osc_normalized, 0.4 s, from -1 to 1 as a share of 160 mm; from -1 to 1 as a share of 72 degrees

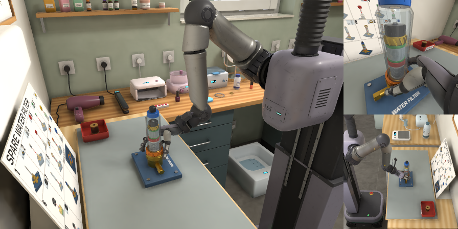R 466 -129 71, 60 44 -67, 60 -80 0, 72, tips 13 -3 105, 20 81 106, 5 81 105, -8 34 55. Base. Camera 652 501 533, -33 -83 -45, -93 37 -1

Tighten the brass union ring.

[0.010, -0.007, -0.001, 0.001, -0.007, 0.518, -0.78, 0.000, 0.000, 0.000, 0.000, 0.000, 0.000, 0.000, 0.000, 0.000, 0.000, 0.000, 0.000, 0.000, 0.000, 0.000]
